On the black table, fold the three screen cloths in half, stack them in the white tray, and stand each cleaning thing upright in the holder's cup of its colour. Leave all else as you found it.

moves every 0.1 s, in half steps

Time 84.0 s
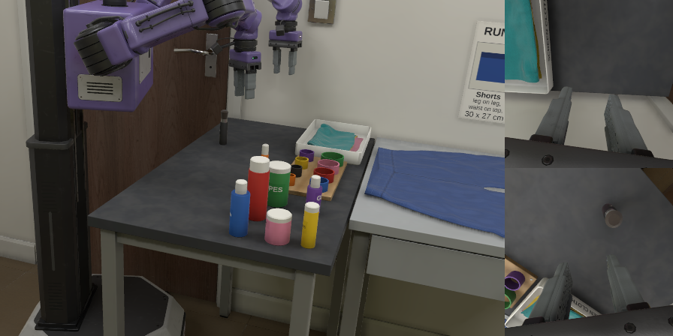C520 R498593649504600498445504583042e484522569 L530582695504600499410504544040e453494713

R446500501507526511500 L469486505
R468500499
L492496501
hold
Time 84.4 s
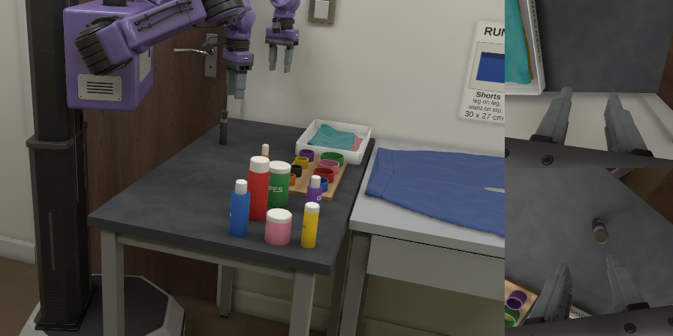C520 R493593649500600500453500588042e483521567 L527580695500600500411500545040e451493713

hold
hold
R492508503500506500500
R483516507500514500500
R469530511500524500500
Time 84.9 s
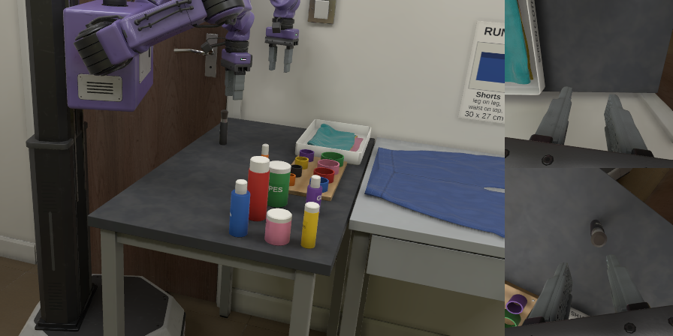C520 R492594649500600500456500590042e483521568 L527580695500600500411500545040e451493713

R463542513500530500500
R463556513500526500500
R471566509500518500500e508518521 L500500500
R482576504e513528517
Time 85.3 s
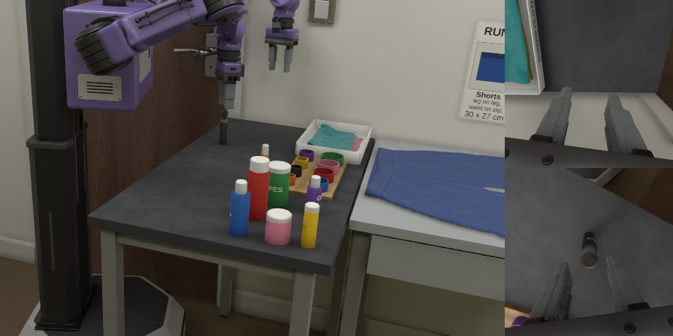C520 R487602651500600500468500595042e483520571 L527580695500600500411500545040e451493713

R492580503e517538514
R498582500e517540514
R500578500e517544514
R500570500
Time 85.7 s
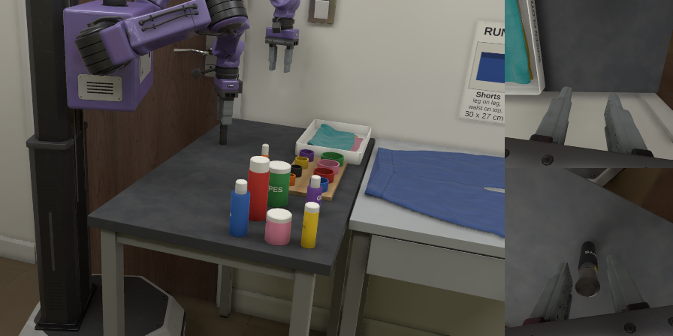C520 R486615651500600500469500595042e485526574 L527580695500600500411500545040e451493713

R498556500
R498536500
hold
hold
